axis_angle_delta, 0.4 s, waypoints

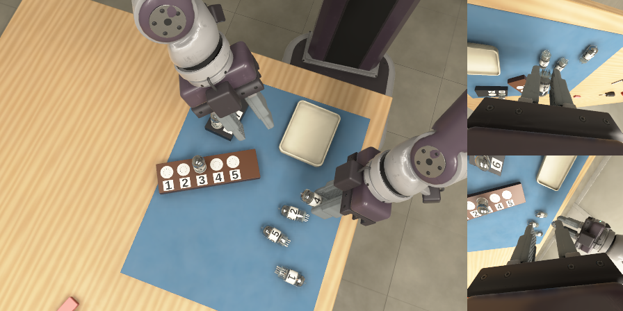R 476 -213 181, 16 50 -85, -47 80 37, 35. L 543 -75 81, 21 -43 -88, 97 -2 24, 21. Camera 691 -184 756, -27 -7 -96, -24 97 -1

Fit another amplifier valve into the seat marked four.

right position: 0.0 1.0 0.0; rotation: 0.22 0.48 -0.85 42.9
left position: -4.3 -1.9 2.6; rotation: -0.95 -0.24 -0.21 22.7; gripper: 1.5
